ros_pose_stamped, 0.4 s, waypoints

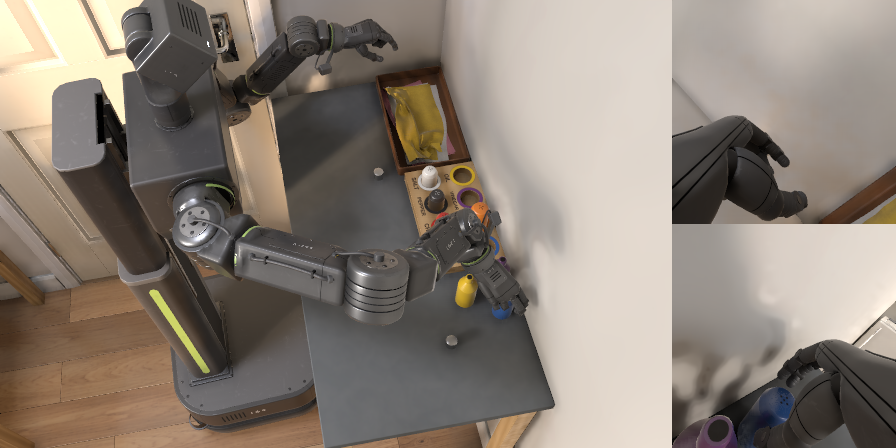R 601 -328 73, 24 -1 -97, 38 -92 11, 52, tips 13 7 105, 20 71 105, 5 71 105, -9 34 55, -18 33 50. L 508 267 197, 62 -2 -79, -79 3 -62, 17, tips 12 -19 105, 13 -61 106, 5 -36 62, -8 -34 55, -18 -33 50. Base. Camera 216 -834 1311, 6 52 -85, 97 -22 -6
right_pose: {position: {x: 0.6012, y: -0.3283, z: 0.0730}, orientation: {x: 0.972, y: 0.199, z: 0.119, w: 0.030}}
right_gripper: {position: 0.0519}
right_thumb: {thumb_x: 0.0129, thumb_y: 0.0068, thumb_z: 0.1046}
right_index: {index_x: 0.0198, index_y: 0.0713, index_z: 0.1051}
right_middle: {middle_x: 0.0054, middle_y: 0.0713, middle_z: 0.1055}
right_ring: {ring_x: -0.0087, ring_y: 0.0342, ring_z: 0.0551}
right_little: {little_x: -0.0177, little_y: 0.0332, little_z: 0.0496}
left_pose: {position: {x: 0.5075, y: 0.2666, z: 0.1968}, orientation: {x: -0.655, y: 0.682, z: -0.234, w: 0.227}}
left_gripper: {position: 0.0173}
left_thumb: {thumb_x: 0.0123, thumb_y: -0.0186, thumb_z: 0.1049}
left_index: {index_x: 0.0126, index_y: -0.0606, index_z: 0.1056}
left_middle: {middle_x: 0.0055, middle_y: -0.0363, middle_z: 0.0624}
left_ring: {ring_x: -0.0084, ring_y: -0.0340, ring_z: 0.0553}
left_little: {little_x: -0.0181, little_y: -0.0328, little_z: 0.0495}
base: {forward: 0.0000, left: 0.0000, turn_left: 0.000}

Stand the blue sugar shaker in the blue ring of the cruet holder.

right_pose: {position: {x: 0.6014, y: -0.3284, z: 0.0601}, orientation: {x: 0.972, y: 0.199, z: 0.120, w: 0.030}}
right_thumb: {thumb_x: 0.0130, thumb_y: 0.0065, thumb_z: 0.1046}
right_index: {index_x: 0.0198, index_y: 0.0711, index_z: 0.1051}
right_middle: {middle_x: 0.0054, middle_y: 0.0712, middle_z: 0.1055}
right_little: {little_x: -0.0174, little_y: 0.0332, little_z: 0.0497}
left_pose: {position: {x: 0.5076, y: 0.2666, z: 0.1967}, orientation: {x: -0.655, y: 0.682, z: -0.234, w: 0.226}}
left_gripper: {position: 0.0174}
left_thumb: {thumb_x: 0.0125, thumb_y: -0.0190, thumb_z: 0.1050}
left_index: {index_x: 0.0123, index_y: -0.0616, index_z: 0.1061}
left_middle: {middle_x: 0.0054, middle_y: -0.0363, middle_z: 0.0618}
left_ring: {ring_x: -0.0084, ring_y: -0.0340, ring_z: 0.0547}
left_little: {little_x: -0.0177, little_y: -0.0329, little_z: 0.0489}
base: {forward: 0.0001, left: 0.0000, turn_left: 0.000}
